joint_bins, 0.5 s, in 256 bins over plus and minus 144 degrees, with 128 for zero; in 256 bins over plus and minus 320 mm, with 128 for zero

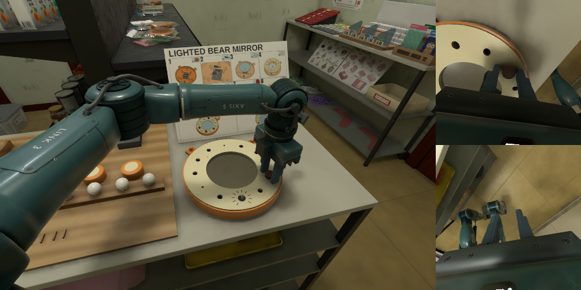R joints 126 80 -110 130 -76 98 54, 316 -316 157, 0 0 -100, -6 -100 0, 30. L joints 88 11 -92 75 -91 88 -164, 507 10 52, -1 0 -100, -73 -68 1, 33. Torso joints 309. Base. Head 17 39. Camera 111 25 448, 74 23 -63, 30 -96 0

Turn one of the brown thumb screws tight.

128 128 128 128 128 128 128 70 128 128 129 128 128 128 182 77 128 128 128 128 128 128
